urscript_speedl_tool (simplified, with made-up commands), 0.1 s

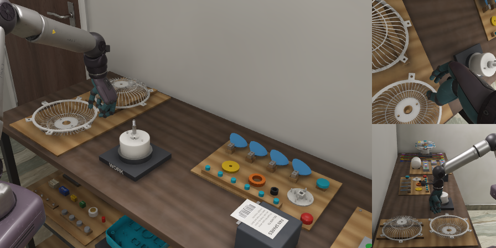R -284 672 1193, -52 85 8, 84 53 -14, 28, tips 15 25 124, 24 68 125, 6 68 125, -10 40 66, -22 40 60. Base. Camera 751, 2 52 86, 100 -3 0

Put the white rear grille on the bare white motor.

speedl(in_tool([0.000, 0.015, 0.076, 0.00, 0.00, 0.00]), a=5)
rq_move(180)
set_thumb([0.000, 0.000, 0.000])
set_index([0.000, 0.000, 0.000])
set_middle([0.000, 0.000, 0.000])
set_ring([0.000, 0.000, 0.000])
set_little([0.000, 0.000, 0.000])
set_base([0.000, 0.000, 0.00])
